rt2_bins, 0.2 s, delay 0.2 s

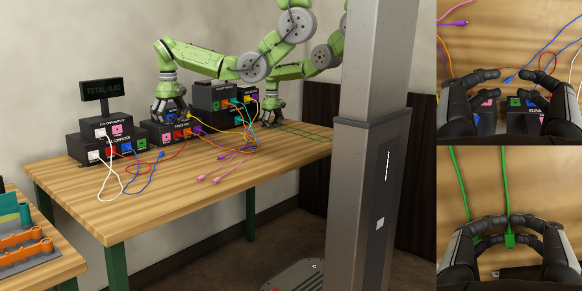R 489 -218 -2, 0 0 -100, 12 99 0, 0, tips 18 -8 131, 18 7 131, -18 16 131, -18 -16 131. L 424 385 145, 0 0 -100, -1 100 0, 27, tips 18 21 131, 18 -21 131, -18 -21 131, -18 21 131. Base. Camera -666 1097 477, 72 -62 -31, -65 -76 -2

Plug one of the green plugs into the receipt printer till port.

0 128 128 128 128 128 128 255 128 133 121 128 122 117 128 121 117 128 135 117 128 128 128 128 128 128 201 128 128 128 128 128 128 128 128 128 128 128 128 128 128 128
